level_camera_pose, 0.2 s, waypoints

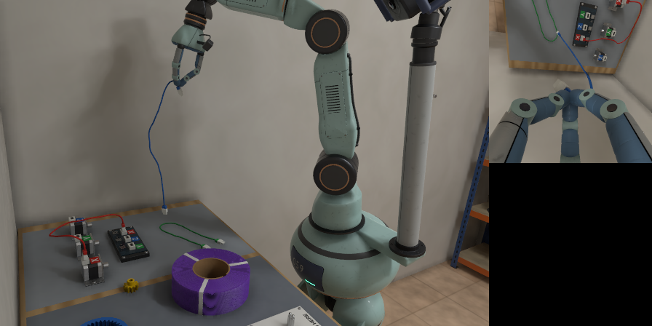R -180 90 1060, -25 97 -5, -95 -26 -18, 0, tips 0 -8 147, 7 2 148, -6 3 148. Base. Camera 552, 2 29 96, 100 -6 0
R455522515475597495405474482000t500500500i500500500m500500500 B500500500

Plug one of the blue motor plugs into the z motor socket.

R455523516474596495405473484000t500507496i490496494m510495494
